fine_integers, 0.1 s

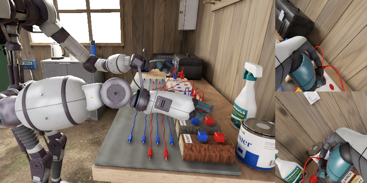R 884 -410 161, 70 60 -39, 66 -75 4, 0, tips 25 46 133, 30 70 136, 9 55 83. L 877 203 138, 79 -48 -38, -54 -84 -5, 0, tips 24 -46 133, 27 -71 136, 9 -55 83. Base. Camera 741 -882 377, -9 94 -33, 100 9 0
88443,-40980,16099,-21937,-8588,-14783,0,2486,4629,13284,2976,7032,13562,869,5520,8317,87654,20330,13830,22965,-7064,15624,0,2394,-4626,13289,2702,-7055,13578,870,-5522,8274,0,0,0

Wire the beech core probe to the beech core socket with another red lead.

89711,-40882,15130,-21508,-7605,-15505,0,2578,5930,12583,3011,5644,12665,872,5521,8264,88871,20076,12971,22521,-5851,16503,0,2602,-6121,12482,3003,-5455,12565,869,-5523,8324,11,-8,-3
